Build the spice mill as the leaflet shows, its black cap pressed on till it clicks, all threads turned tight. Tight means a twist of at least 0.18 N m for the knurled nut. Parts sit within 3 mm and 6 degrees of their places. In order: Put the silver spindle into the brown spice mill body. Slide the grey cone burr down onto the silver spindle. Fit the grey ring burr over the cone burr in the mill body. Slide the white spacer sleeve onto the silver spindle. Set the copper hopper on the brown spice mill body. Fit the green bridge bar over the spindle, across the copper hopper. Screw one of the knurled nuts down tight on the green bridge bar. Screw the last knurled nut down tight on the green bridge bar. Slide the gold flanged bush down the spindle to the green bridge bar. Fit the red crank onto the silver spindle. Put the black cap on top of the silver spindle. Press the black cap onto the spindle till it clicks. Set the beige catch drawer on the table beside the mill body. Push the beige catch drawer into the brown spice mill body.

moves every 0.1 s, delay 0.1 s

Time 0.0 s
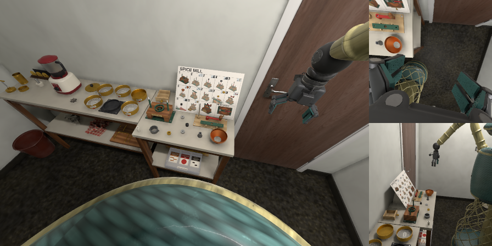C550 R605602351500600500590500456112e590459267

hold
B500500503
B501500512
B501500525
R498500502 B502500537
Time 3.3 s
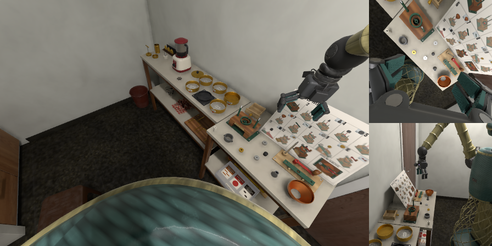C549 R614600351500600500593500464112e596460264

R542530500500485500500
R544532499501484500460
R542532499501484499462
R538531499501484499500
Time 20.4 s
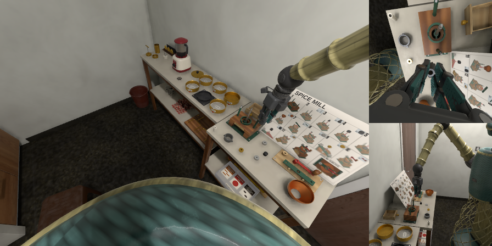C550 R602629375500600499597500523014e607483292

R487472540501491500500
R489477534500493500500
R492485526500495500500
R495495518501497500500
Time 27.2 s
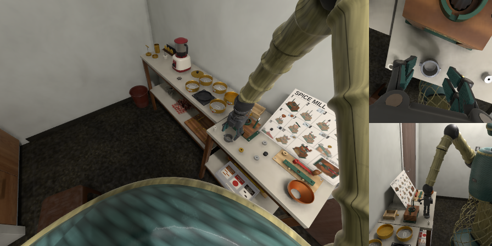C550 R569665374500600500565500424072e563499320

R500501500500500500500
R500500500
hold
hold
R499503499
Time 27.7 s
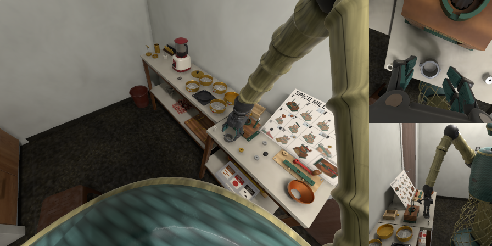C550 R569666374500600500565500424072e564500321

R498506498
R497511497
R497515497
R498513498
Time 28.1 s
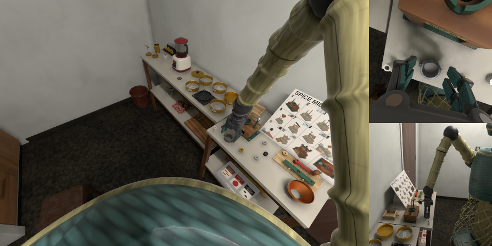C550 R568670373500600500565500424072e563501322

R500508500
R500504500
hold
hold
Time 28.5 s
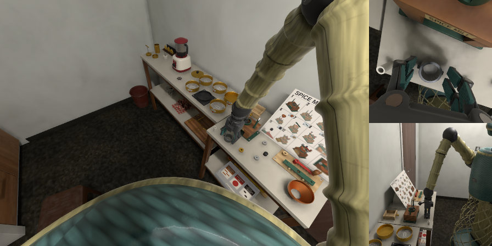C550 R568673373500600500565500424072e563505324

R500499500500500500460
R500499500500500500460
R500500500500500500460
R500500500500500500460
R500500500500500500490
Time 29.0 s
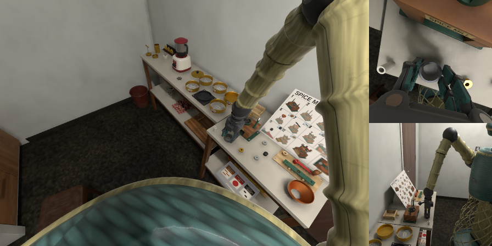C550 R568673373499600500565500424049e563505324

R500500500500500500490
R500500500500500500490
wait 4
R500495500
R500488500
R501476501500498500500e502482488
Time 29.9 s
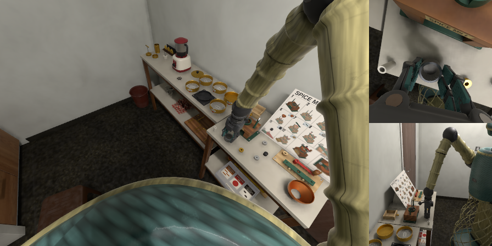C550 R568671373499600500565500424049e563504324

R503464502500494500500e506475482
R509454506500484500500e514470477
R514448511500473500500e525470474
R519450515500466500500e536476474
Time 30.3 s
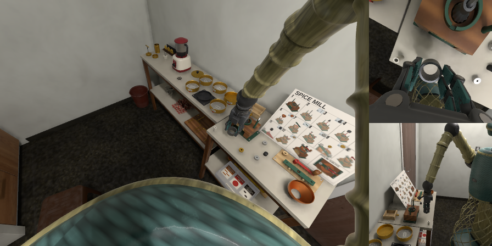C550 R571655375500600500577500437049e566494317

R524455518500462500500e543483476
R525461520500462500500e545491480
R526463521500462500500e546496482
R527464521500462500500e545501483
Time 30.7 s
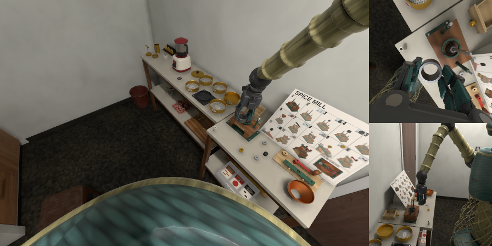C550 R581636383500600500599500488049e584486306

R527464521500463500500e544504484
R524468519501469500500e537505486
R520474516501476500500e527505490
R514485512500483499500e518507496
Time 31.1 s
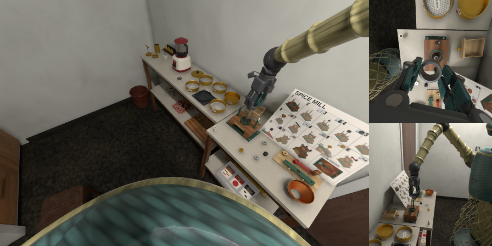C550 R592621392499600500592501538049e602487299

R509497509500489499500e511508501
R504514505500491500500
R501526501500491500500
R500533499501494500500
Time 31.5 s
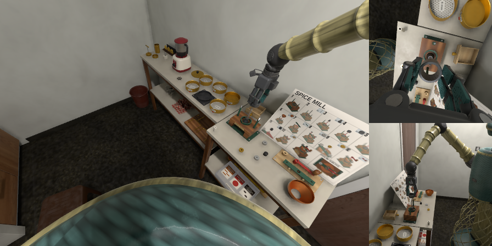C550 R596623395500600499584501555049e609491299

R499534500
R498535500
R499535500
R500534500
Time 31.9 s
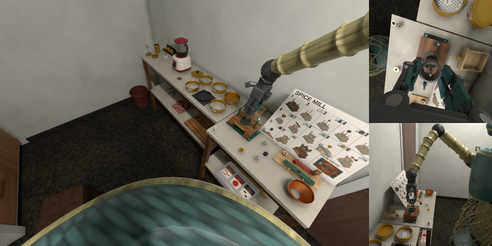C550 R596638395500600500582500558049e609498305

R500531499
R499523499
R499514500
R500506500
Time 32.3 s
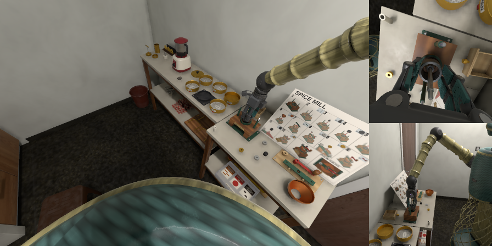C550 R596651395500600500582500558049e609506311

hold
hold
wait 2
R499501499
R500503499
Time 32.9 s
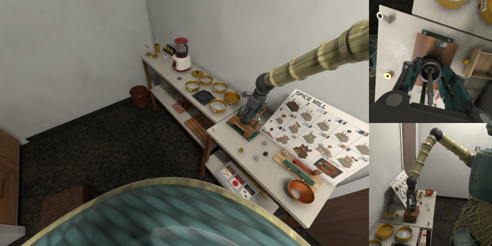C550 R596652395500600500582500558049e609507312

R500505500
R500505500
R499505500
R500505500
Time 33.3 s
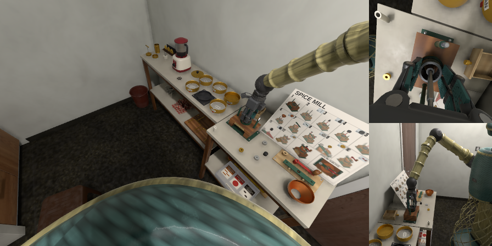C550 R596654395500600500582500558049e609508313

R500504500
R500504500
hold
R500502499
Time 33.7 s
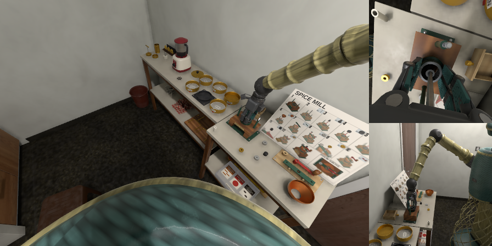C550 R596656395500600500582500558049e609510314

hold
hold
R500499500
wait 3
R500500500500500500512
hold
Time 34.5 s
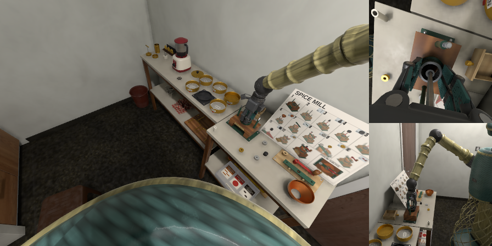C550 R596656395499600500582500558049e609509314

hold
hold
R499499500
R499496500
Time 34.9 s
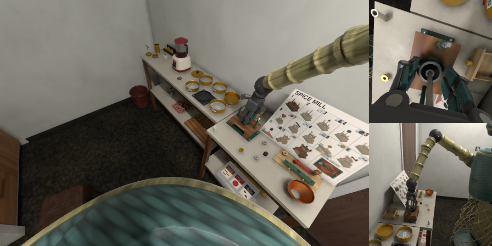C550 R596656395499600500582500558061e609510314

R500489499
R500478499
R500467499
R499457500
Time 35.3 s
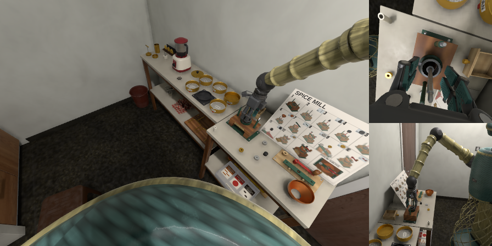C550 R596649395499600501582500558061e609506311

R497452500
R492457499
R485467498499499500480
R476484497
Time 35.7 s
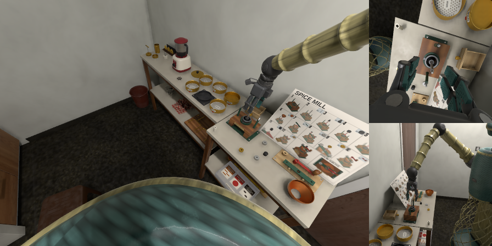C549 R594630395499600501582500558061e607495304

R467498498
R458512496e477499511
R452521495e473503516
R451526494e470506519
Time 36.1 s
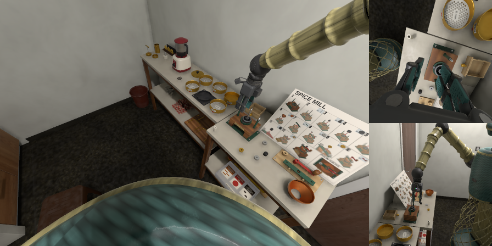C550 R578631393500600500581500558041e599491305

R450527495e467508520
R452526495e467509518
R458527495500500500500e470511518
R470531497e478516518
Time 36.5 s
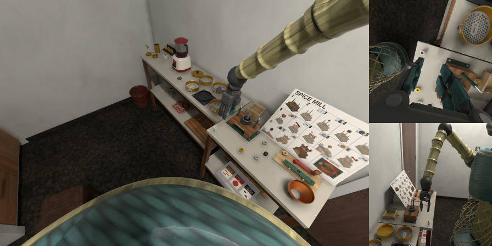C550 R557643391500600500581500558041e585495313

R483535498e486520518
R493536499e492522517
R499530500e496520514
R500520500e498514509
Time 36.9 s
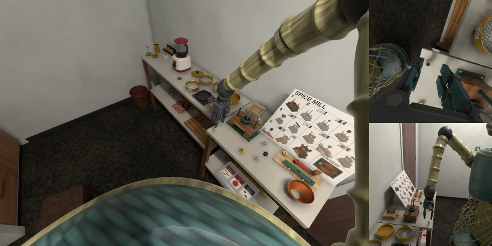C550 R550658390500600499581500558041e577503321

R500511499e499508505
R500504500
R500502500
hold
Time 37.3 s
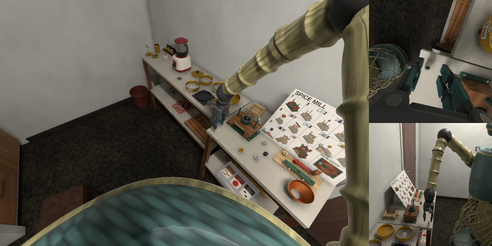C550 R550663390500600500581500558041e577507324

hold
hold
R499503498
R498507496
R497514496
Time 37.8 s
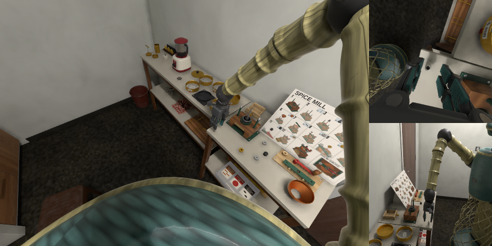C550 R550664390500600500581500558041e576508324

R497519497500501500500
R499517499
R500511500
hold
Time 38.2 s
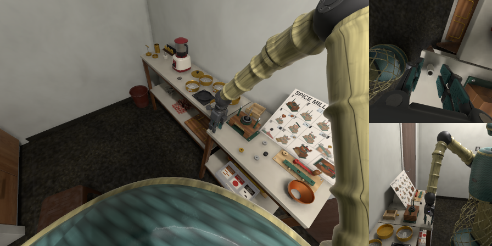C550 R549671388500600499582501557041e575512327

hold
R500500500501500499460
R500500500
R500500500500500500500
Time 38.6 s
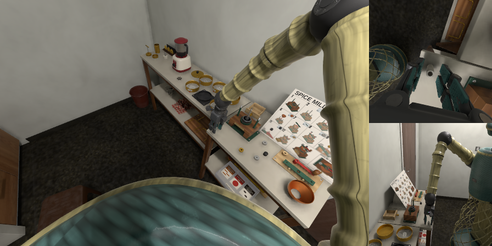C550 R549672388500600500582499558032e574512327

hold
hold
hold
R499500500
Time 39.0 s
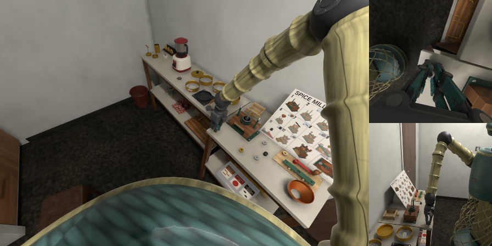C550 R549672389500600500582500557012e574512327

hold
hold
hold
R500495500
R500488500
